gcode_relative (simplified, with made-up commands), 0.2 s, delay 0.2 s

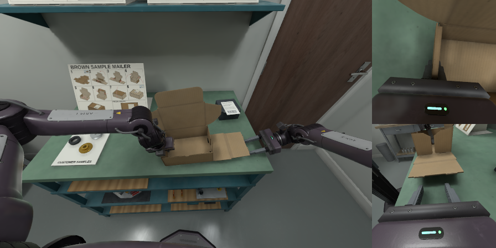R 537 -255 29, -14 90 -41, 99 15 0, 55. L 486 137 23, 36 -8 -93, 15 -98 14, 9. Base. Head 6 46. Camera 138 6 577, 69 7 -72, 10 -100 0

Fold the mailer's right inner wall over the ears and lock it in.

T1 G91 G1 X-0.5 Y5.5 Z0.9
T2 G91 G1 X0.0 Y0.0 Z0.0 A0.0 B0.0 C0.0 S0.0
